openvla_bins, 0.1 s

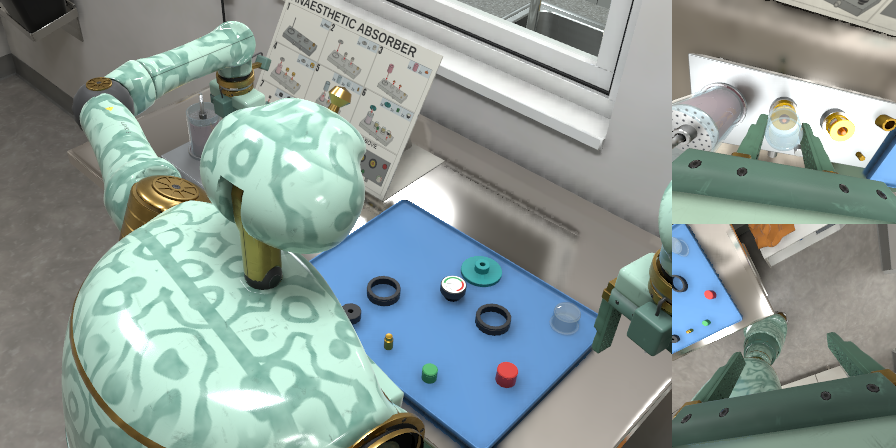R 311 154 785, 0 76 66, 55 55 -63, 110. L -183 -160 1537, 1 75 66, 70 47 -54, 43. Base. Camera 993, 0 -75 -66

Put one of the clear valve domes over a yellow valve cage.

128 128 128 128 128 128 255 128 129 129 128 128 128 72 128 128 128
